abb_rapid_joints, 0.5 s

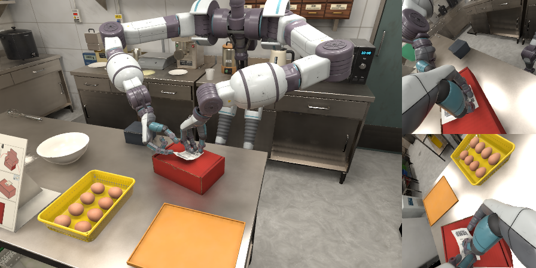R joints 106 49 -113 103 93 -23 108, 709 -57 932, -8 93 -36, 63 -23 -74, 12, tips 21 35 153, 23 82 155, 9 54 93. L joints 101 35 -99 96 102 -57 -48, 652 24 907, 3 16 -99, 20 97 16, 12, tips 21 -41 153, 30 -74 155, 6 -74 155. Torso joints 504. Base. Camera 1443 409 1464, -79 -37 -49, -41 91 -2
T_ROB_R: MoveAbsJ [105.5,49.3,-112.7,102.6,93.2,-23.5,107.6], vmax, fine, tool0;
T_ROB_R: g_MoveTo 12.4;
T_ROB_R: Set_thumb [21.0,35.3,153.0];
T_ROB_R: Set_index [22.8,81.7,155.1];
T_ROB_R: Set_middle [8.9,54.3,93.1];
T_ROB_L: MoveAbsJ [101.4,35.1,-98.8,95.5,102.5,-57.2,-48.2], vmax, fine, tool0;
T_ROB_L: g_MoveTo 12.5;
T_ROB_L: Set_thumb [21.5,-41.5,153.5];
T_ROB_L: Set_index [29.8,-74.5,154.7];
T_ROB_L: Set_middle [5.6,-74.3,154.6];
Set_torso [503.9];
Set_base [0.0,0.0,0.0];

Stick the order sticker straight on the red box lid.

T_ROB_R: MoveAbsJ [105.3,51.3,-112.1,102.0,97.8,-24.3,101.8], vmax, fine, tool0;
T_ROB_R: Set_thumb [21.2,35.0,153.0];
T_ROB_R: Set_index [23.0,80.7,155.2];
T_ROB_R: Set_middle [8.8,53.8,93.1];
T_ROB_L: MoveAbsJ [101.0,35.0,-99.1,95.4,102.1,-57.0,-48.2], vmax, fine, tool0;
T_ROB_L: g_MoveTo 16.1;
T_ROB_L: Set_thumb [21.4,-41.6,153.4];
T_ROB_L: Set_index [30.3,-81.3,156.5];
T_ROB_L: Set_middle [5.9,-74.8,154.3];
